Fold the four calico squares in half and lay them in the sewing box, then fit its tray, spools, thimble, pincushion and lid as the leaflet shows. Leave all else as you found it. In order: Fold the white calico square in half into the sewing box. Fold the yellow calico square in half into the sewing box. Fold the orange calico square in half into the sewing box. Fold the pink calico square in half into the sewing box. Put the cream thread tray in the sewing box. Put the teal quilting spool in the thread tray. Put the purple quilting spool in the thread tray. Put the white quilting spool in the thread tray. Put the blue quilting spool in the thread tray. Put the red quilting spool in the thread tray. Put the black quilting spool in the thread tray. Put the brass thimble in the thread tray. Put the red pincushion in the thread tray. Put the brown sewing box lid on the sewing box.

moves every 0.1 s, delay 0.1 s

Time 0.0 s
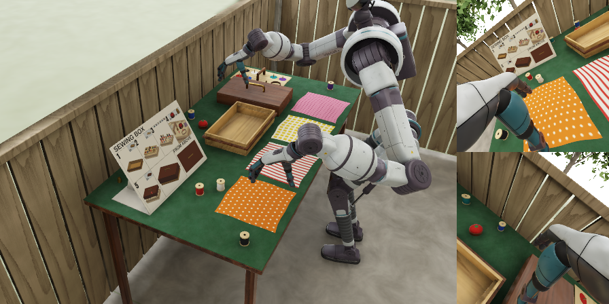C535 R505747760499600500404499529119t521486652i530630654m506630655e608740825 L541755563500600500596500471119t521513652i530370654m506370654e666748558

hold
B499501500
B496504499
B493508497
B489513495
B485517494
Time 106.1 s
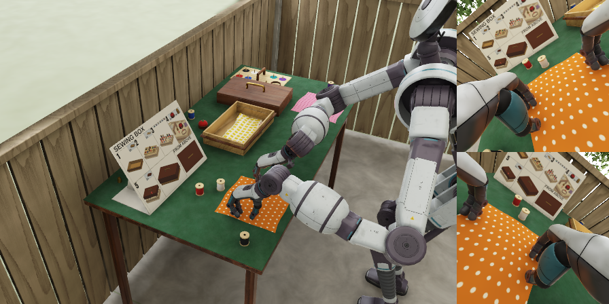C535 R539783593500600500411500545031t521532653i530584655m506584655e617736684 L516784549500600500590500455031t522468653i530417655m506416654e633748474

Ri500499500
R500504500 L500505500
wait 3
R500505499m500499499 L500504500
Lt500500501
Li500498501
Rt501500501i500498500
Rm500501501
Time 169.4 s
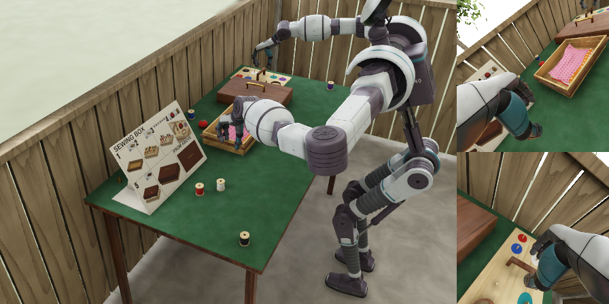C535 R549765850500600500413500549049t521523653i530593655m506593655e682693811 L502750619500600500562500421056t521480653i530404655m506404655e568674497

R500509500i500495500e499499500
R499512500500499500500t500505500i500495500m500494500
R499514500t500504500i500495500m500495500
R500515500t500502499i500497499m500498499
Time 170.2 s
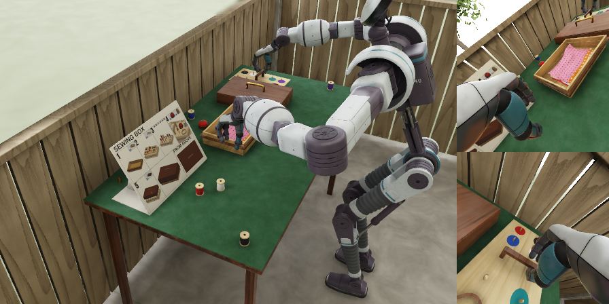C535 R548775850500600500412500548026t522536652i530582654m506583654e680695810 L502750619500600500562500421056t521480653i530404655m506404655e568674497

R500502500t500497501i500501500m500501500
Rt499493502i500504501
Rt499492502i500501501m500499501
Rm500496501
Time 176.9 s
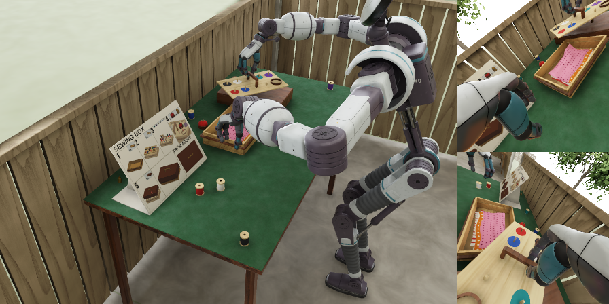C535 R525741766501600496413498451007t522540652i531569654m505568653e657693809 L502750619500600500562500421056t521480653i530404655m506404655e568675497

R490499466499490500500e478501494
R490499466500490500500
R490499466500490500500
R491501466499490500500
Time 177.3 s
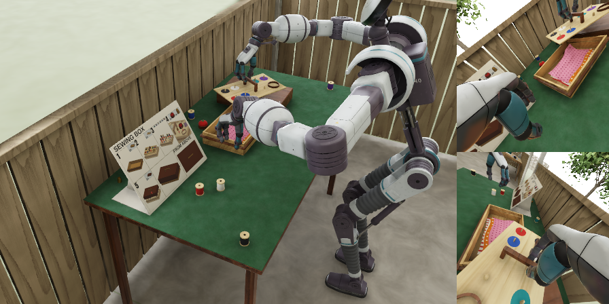C535 R521741751501600496421499438007t522540652i531569654m505568653e647695806 L502750619500600500562500421056t521480653i530404655m506404655e568674497

R490500466499490500500
R490500466500491500500e474502490
R490500466500491500500e474500490
R490500465499491500500e474502489
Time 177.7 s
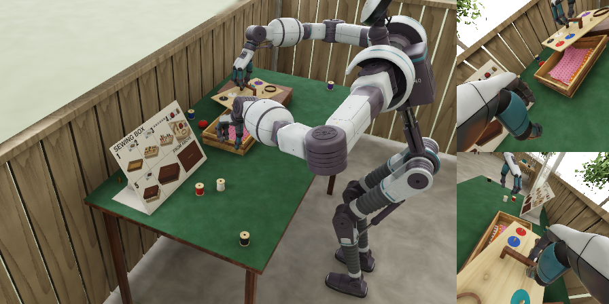C535 R516742736502600497431499428007t522540652i531569654m505568653e636697802 L502750619500600500562500421056t521480653i530404655m506404655e568674497

R489501463499492499500
R489502461500493499500t502530488m501490495
R488503460500494500500
R488505460500494500500e473504483
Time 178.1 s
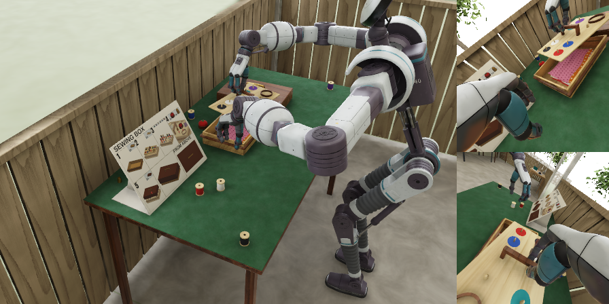C535 R512743720503600497440499420007t522540652i531569654m505568653e624698796 L502750619500600500562500421056t521480653i530404655m506404655e568675497

R490507464500493500500e475503483
R491507468500493501500e478505484
R493510476499494500500e483507486
R495513483499494500500
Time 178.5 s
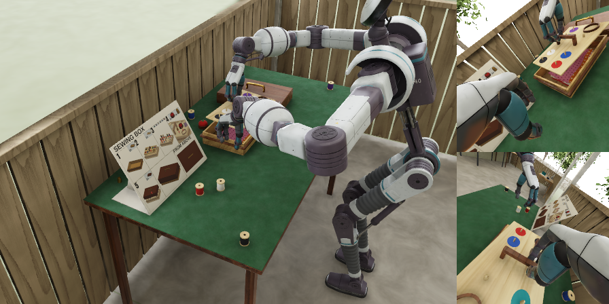C535 R507746704503600497449499414007t522540652i531569654m505568653e613700788 L502750619500600500562500421056t521480653i530404655m506404655e568675497

R497516490500495500500
R498521494500497500500
R499517497
R500511499500499500500
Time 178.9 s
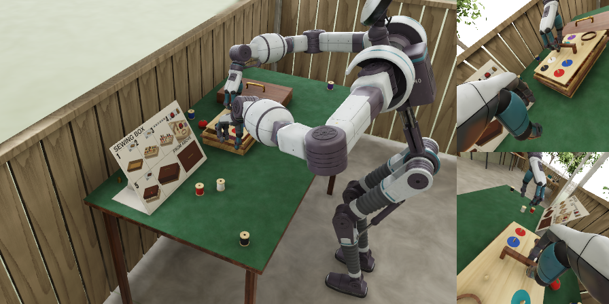C535 R506754701503600497454499411007t522540652i531569654m505568653e609705784 L502750619500600500562500421056t521480653i530404655m506404655e568675497

hold
R500500500
hold
hold
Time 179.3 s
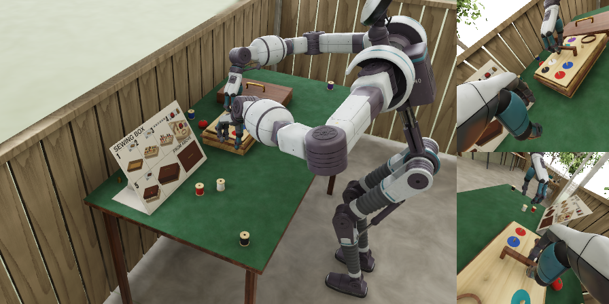C535 R506756700503600497454499411007t522540652i531569654m505568653e609707784 L502750619500600500562500421056t521480653i530404655m506404655e568675497

R500500500
R499501501499499499500
R498502501
R497502502499499499500
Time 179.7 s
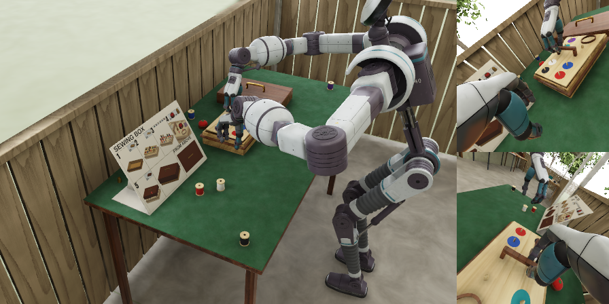C535 R505757701504600497455499411007t522540652i531569654m505568653e609707783 L502750619500600500562500421056t521480653i530404655m506404655e568675497

R497502502
R498503502499499499500i498480490
R499502501
R499501500500500499500
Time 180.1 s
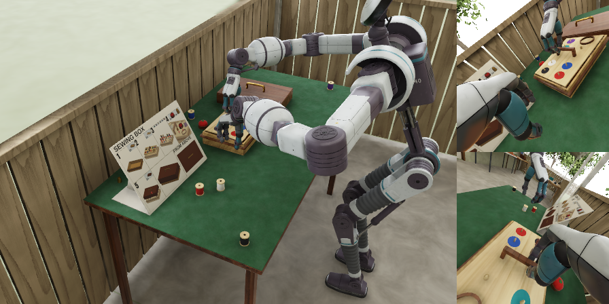C535 R504758701505600495456498410007t522540652i529569654m505568653e609708782 L502750619500600500562500421056t521480653i530404655m506404655e568675497

hold
hold
hold
R501499500500499499500
R501499500500498499500
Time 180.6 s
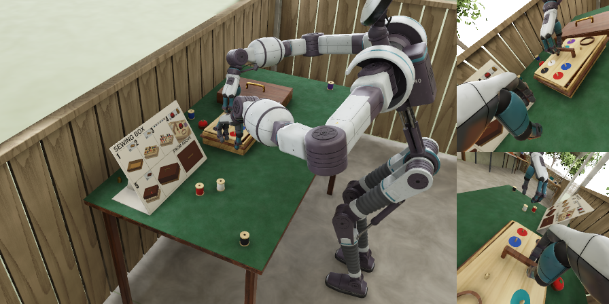C535 R504759701505600496456498410007t521541652i528569653m505568653e608708782 L502750619500600500562500421056t521480653i530404655m506404655e568675497

R500499500500498499500
R500499500500498499500
hold
R501499499500499499500t502529489i501480491
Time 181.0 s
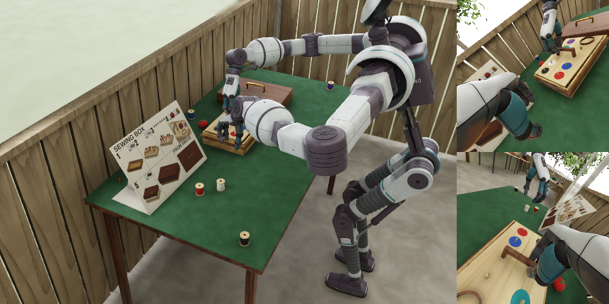C535 R504759701506600496459499409007t521541652i528569653m505568653e607708781 L502750619500600500562500421056t521480653i530404655m506404655e568675497

hold
R500499500
hold
hold
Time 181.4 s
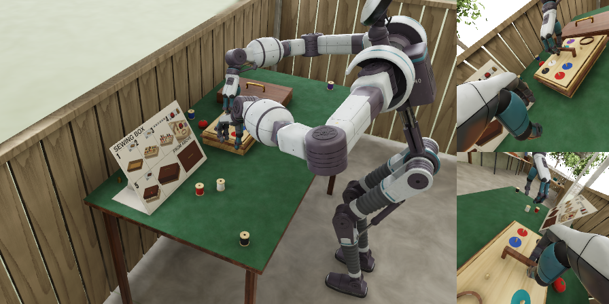C535 R504759701507600496460499409007t521540652i527569653m505568653e607708781 L502750619500600500562500421056t521480653i530404655m506404655e568675497

hold
R501501500
R501502500
R501503500
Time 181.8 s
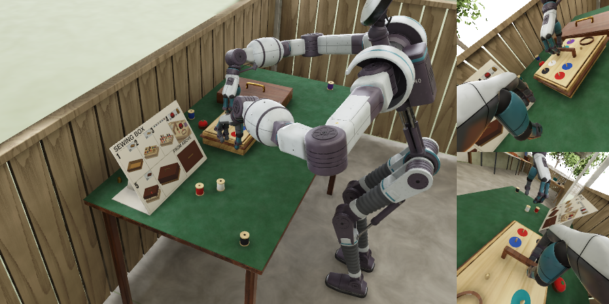C535 R504759701507600496460499409007t521540652i527569653m505568653e607708781 L502750619500600500562500421056t521480653i530404655m506404655e568675497

R500502500
R500502500
R500502499
R500502499e500499500
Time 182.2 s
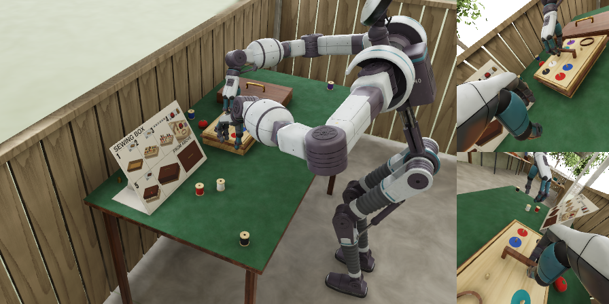C535 R504761701507600496460499409007t521540652i527569653m505568653e607709781 L502750619500600500562500421056t521480653i530404655m506404655e568675497

R500502500e500498501
R500502501
R500503500t501529489m501491496
R500502500
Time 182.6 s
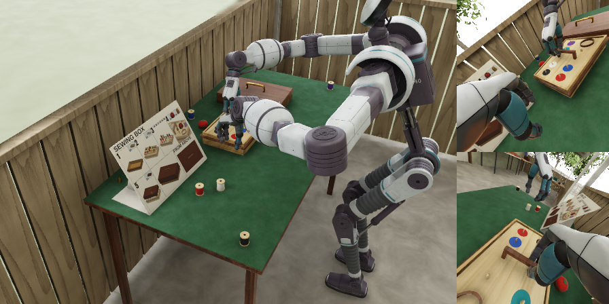C535 R505762701507600496460499409007t521540652i527569653m505568653e607709781 L502750619500600500562500421056t521480653i530404655m506404655e568675497

R500502500
R500502500
R500502500
R500503500
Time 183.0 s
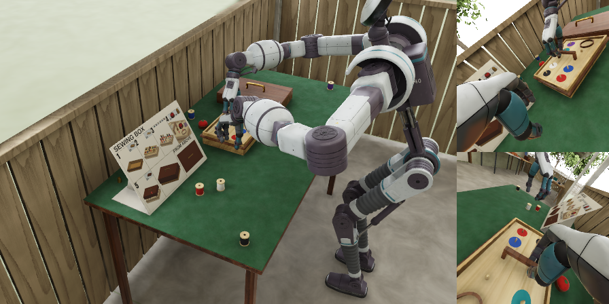C535 R504763701507600496460499409007t520541652i527569653m506568653e607710780 L502750619500600500562500421056t521480653i530404655m506404655e568675497

R500503500
R500499500
hold
hold
hold
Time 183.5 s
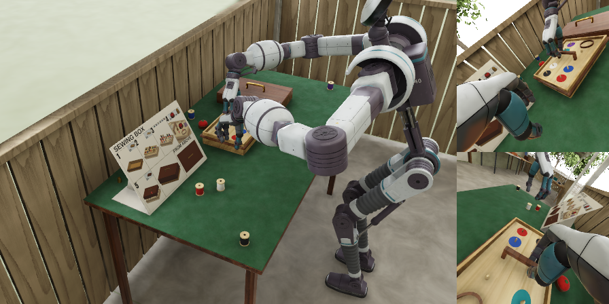C535 R504764701507600496460499409007t520540652i527569653m506568653e607710780 L502750619500600500562500421056t521480653i530404655m506404655e568675497

hold
hold
hold
R500500500
hold
R500501500
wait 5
R500500500
hold
hold
hold
hold
Rt500519493i502486494m501494497
Rt500505499i501497499m500499500
Rt500499500i499500500m500501500
Ri499501500
Rm500501500
